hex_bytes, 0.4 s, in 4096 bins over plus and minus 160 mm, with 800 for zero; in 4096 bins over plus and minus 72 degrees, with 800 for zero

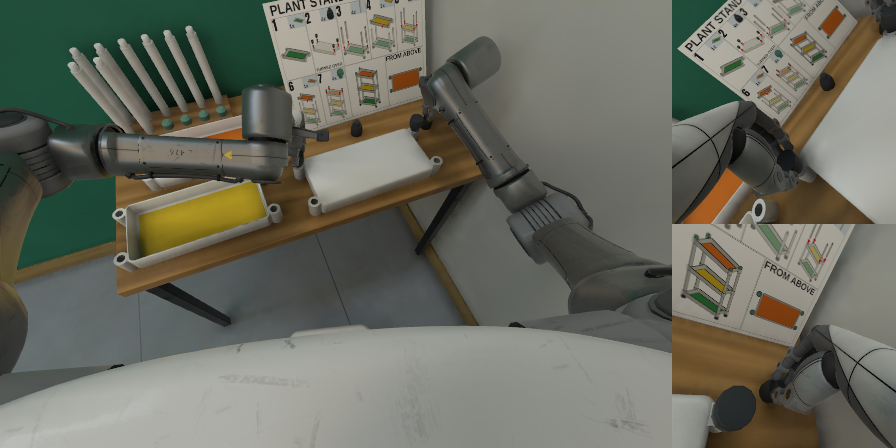R 258 544 645, 0 100 -1, 6 1 100, 9, tips 16 35 135, 26 60 136, 7 60 136, -11 43 71. L -92 511 467, -3 100 0, -3 0 -100, 26, tips 15 -26 134, 26 -69 135, 7 -69 135, -11 -46 60. Base. Head -6 61. Camera 590, 0 88 48, 100 0 0

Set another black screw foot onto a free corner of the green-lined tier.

8007FD808800800800FFF80B8737D47F17C17E47FD7CD7E38007FF7C97FD7FD801802805822E34800800800800800800800800800800800800800800800800800
